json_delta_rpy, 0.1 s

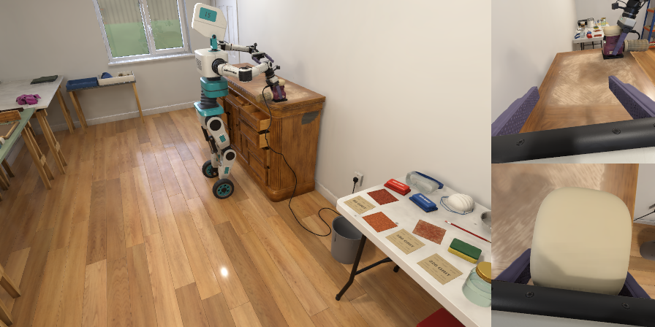R 446 -362 977, 37 1 -93, 2 -100 0, 98. L 594 152 1124, 16 -94 -31, -99 -17 -1, 128. Base. Camera -569 -2288 1669, 30 80 -52, 93 -37 -4

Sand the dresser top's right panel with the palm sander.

{"right": {"position": {"x": 1.1, "y": 7.2, "z": 0.9}, "grip": 0.69}}
